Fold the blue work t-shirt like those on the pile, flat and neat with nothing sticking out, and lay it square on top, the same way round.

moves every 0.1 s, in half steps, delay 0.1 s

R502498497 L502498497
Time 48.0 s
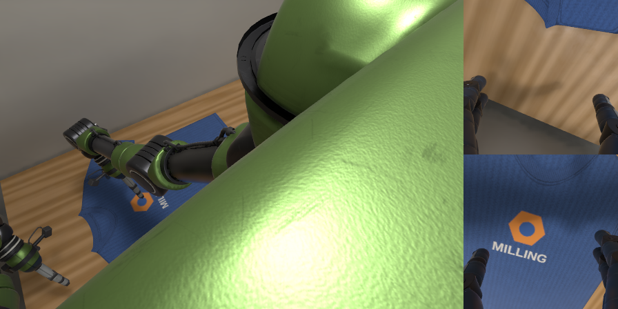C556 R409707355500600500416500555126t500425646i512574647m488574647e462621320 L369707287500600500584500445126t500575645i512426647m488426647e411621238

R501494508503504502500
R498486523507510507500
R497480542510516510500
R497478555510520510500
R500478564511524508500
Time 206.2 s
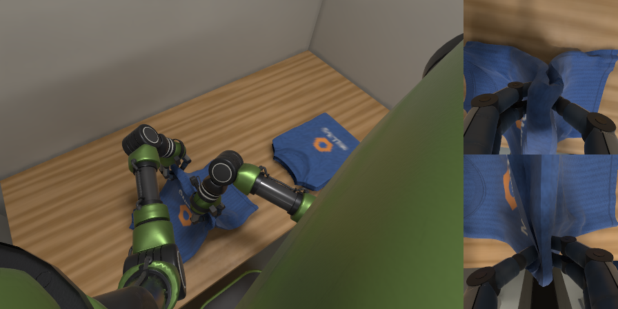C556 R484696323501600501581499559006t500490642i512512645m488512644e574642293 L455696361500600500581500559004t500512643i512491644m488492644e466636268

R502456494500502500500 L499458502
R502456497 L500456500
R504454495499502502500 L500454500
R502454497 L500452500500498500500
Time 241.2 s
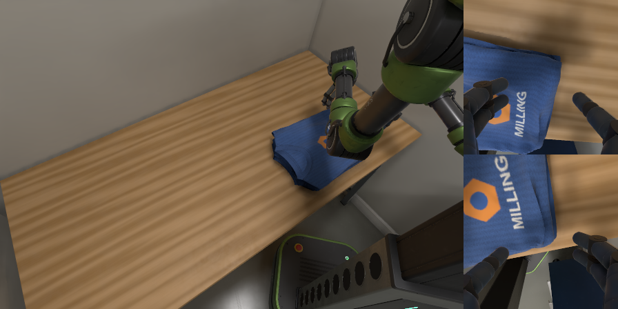C556 R638693411497600504590501545080t500451645i512547647m488548647e679640334 L610693451500600500583500556080t500549646i512452646m488452646e580641355

R479480478505500504500t500497500 L478478479505498504500
R474474474506500505500t500497500i500504500m500504500 L476476475506498505500t500503500i500496500m500496500
R471472472508498506500t500497500i500504500m500503500 L471472472506500505500t500503500i500497500m500497500
R468470469508498506500t500496500i500504500m500504500 L470470470506500505500t500504500i500496500m500496500
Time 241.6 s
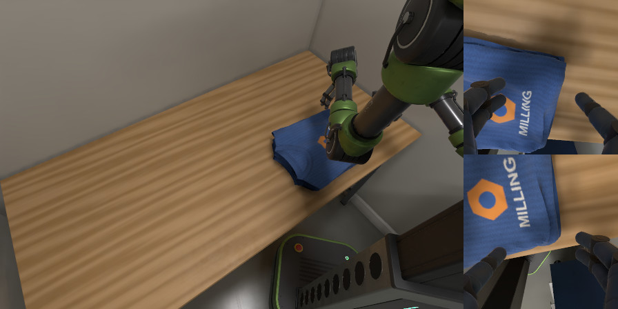C556 R635690409496600506590501544087t500448645i512551647m488552647e679641331 L607690448498600502582500557087t500553646i512449646m488449646e580641352

R466470468508498506500t500496500i500504500m500504500 L466468468508500506500t500504500i500496500m500496500
R465466467508500506500t500496500i500504500m500504500 L465466467508498506500t500504500i500496500m500496500
R464466464508500506500t500495500i500505500m500505500 L461464465508498506500t500505500i500495500m500495500
R463462463510500507500 L461462465508498506500
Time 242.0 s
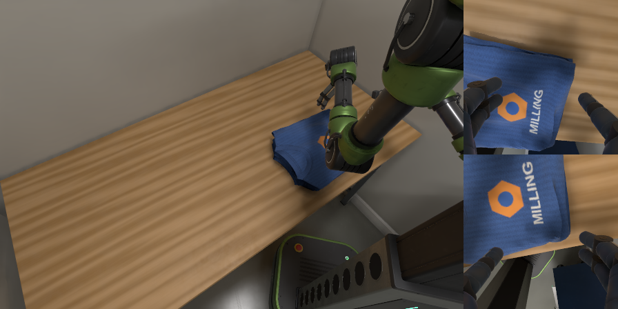C556 R629685404493599511589502545096t500443645i512556647m488556647e680642326 L602685444495600507582500557096t500557646i512444646m488444647e578642345

R461464462510500507500t500495500i500505500m500505500 L460462463510498507500t500505500i500495500m500495500
R460462463510500507500t500496500i500504500m500504500 L460462463510498507500t500504500i500496500m500496500
R459464461510498507500t500494500i500506500m500505500 L460462463510498507500t500505500i500494500m500494500
R460462463510498507500m500504500 L460462463510498507500t500504500
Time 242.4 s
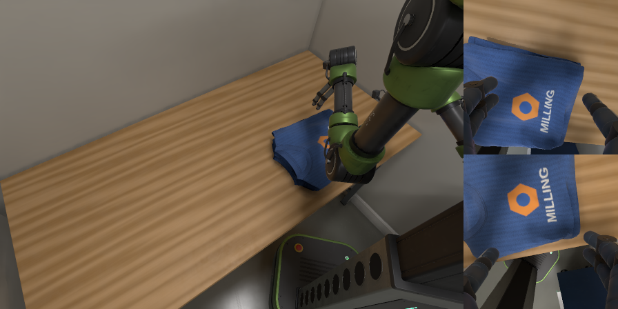C556 R623679398489598516589502545107t500438646i512561647m488561647e681642321 L595679438492599512581499558107t500563646i512439646m488439647e577643337

R460464463510498507500t500495500i500505500m500505500 L461464465508500506500t500505500i500495500m500495500
R461464465510500507500t500496500i500504500m500505500 L461466465508500506500t500504500i500496500m500496500
R464466464508500506500t500496500i500504500m500505500 L465466467508500506500t500505500i500495500m500495500
R468468466508500506500t500496500i500504500m500504500 L465468467508498506500t500504500i500496500m500496500
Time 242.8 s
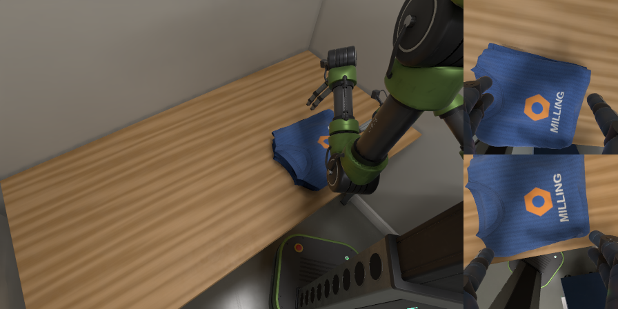C556 R616673393485596522589503546120t500431645i512568647m488568647e683643317 L588673433489598518581499559119t500569646i512432646m488432647e576643329

R471472469508498506500t500496500i500504500m500503500 L468468472508498506500t500504500i500497500m500497500
R471474472508498506500t500496500i500504500m500503500 L470472473506498505500t500503500i500497500m500497500
R473476476 L475476477506498505500t500502500
R478478479505500504500 L479480478
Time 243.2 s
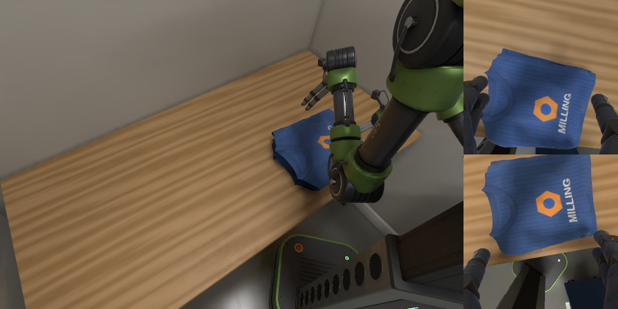C556 R610668388482595526588504547126t500426645i512573647m488573647e684643315 L583668428486596522581499559126t500574646i512427646m488427646e577642323

R486486485 L486486485503500502500
hold
hold
hold
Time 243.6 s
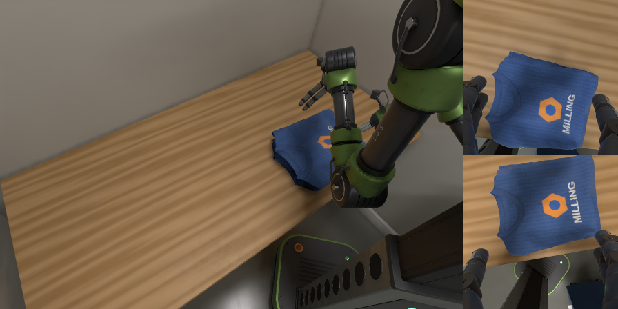C556 R607666385481594528588504547126t500425645i512575647m488574647e684643314 L580666425484596524580498559126t500575646i512426646m488426646e577642320

hold
hold
hold
R500500497
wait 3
R501508491498500499500t500503501i500497500m500498500 L491508509t500498501i500503501m500502501
R500516483497500498500t500510503i500492502m500493502 L481516516496502499500t500492503i500508503m500507503
R502526474495500496500t500504501i500498500m500498500 L470526525494504498500t500496501i500503501m500502501
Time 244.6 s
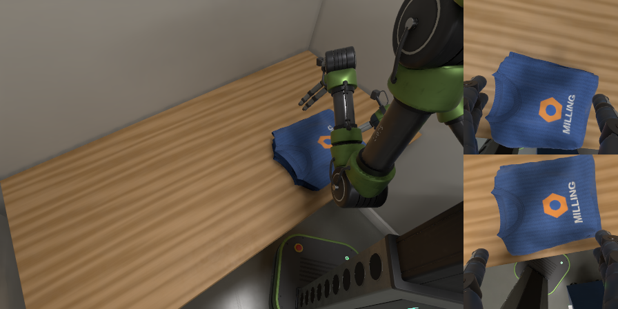C556 R607666385481594528588504547126t500425646i512574647m488573647e684643314 L580666426484596524580499559126t500575646i512427646m488426647e577642321

R501528471492500497500t500512503i500492502m500491502 L464530529492504497500t500489503i500509502m500509502
R502532470491500496500t500499498i500500499m500500499 L461534533492504497500t500502498i500500498m500499498
R501536468491500496500t500500498i500499499m500498499 L460538535492504497500t500501497i500501498m500500498
R500540466492500494500t500498497i500500498m500499498 L459540537492506497500t500502497i500500498m500500498
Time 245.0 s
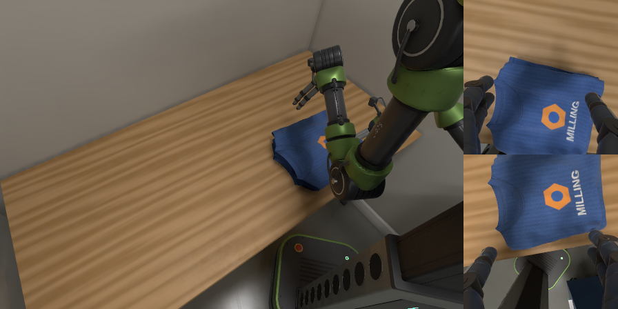C556 R607670381483595524588504547114t500435648i512566648m488566648e686643312 L574671431486597520582500558115t500566648i512435648m488434649e578643327

R500542463490500493500t500502499i500498499m500497499 L457544535492506497500t500498499i500503499m500503499
R500544463490500493500t500504499i500497499m500496499 L457546535492506494500t500495500i500505500m500504500
R500546466490502493500t500505500i500496500m500495500 L455550534492506494500t500495500i500505500m500504500
R500548466492502494500t500505500i500495500m500495500 L458550534494506495500t500495500i500505500m500505500
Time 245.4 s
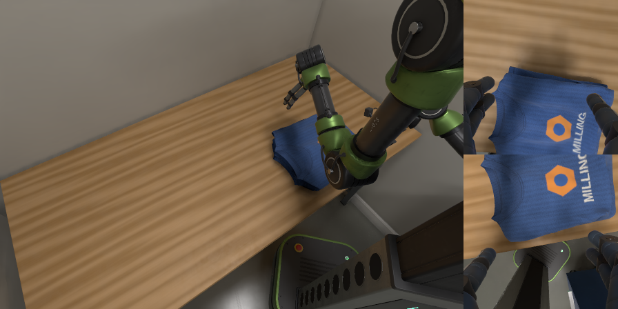C556 R608678375487597519589503546113t500435645i512565647m488564647e687643311 L567678437489598516584501555113t500566646i512437646m488435647e577643336

R499550467490500493500t500505500i500495500m500494500 L460552531492506497500t500495500i500505500
R499550467489500495500t500505500i500495500m500495500 L463554527492506497500t500495500i500505500m500504500
R497552470491500496500t500505500i500495500m500495500 L466556522492504497500t500495500i500506500m500505500
R497552473492500494500t500505500i500495500m500496500 L471556519494504495500t500495500
